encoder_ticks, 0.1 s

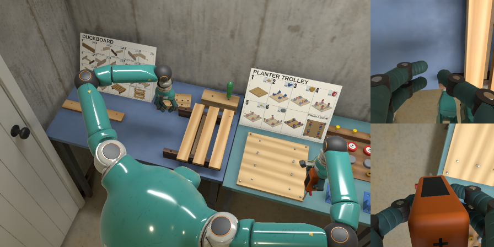R joints 100 90 -85 99 109 -92 -5, 423 -391 282, -2 1 -100, 83 56 -1, 35, tips 0 -24 143, 12 28 147, -12 29 147. L joints 92 81 -79 110 -79 84 -30, 422 298 216, 2 0 -100, 21 -98 1, 12, tips 0 15 146, 12 -14 147, -12 -14 147. Torso joints 489. Base. Camera -342 -355 1483, 48 34 -81, 58 -82 -1
3190,3072,1086,3174,3284,1006,1996,35,0,-24,143,12,28,147,-12,29,147,3091,2974,1145,3300,1155,2999,1703,12,0,15,146,12,-14,147,-12,-14,147,489,0,0,2048

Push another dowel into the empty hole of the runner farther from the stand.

3191,3070,1086,3173,3284,1004,1997,20,0,10,127,12,-4,135,-12,-3,135,3089,2976,1145,3300,1154,2997,1702,13,0,16,146,12,-14,147,-12,-14,147,489,-9,-5,1992
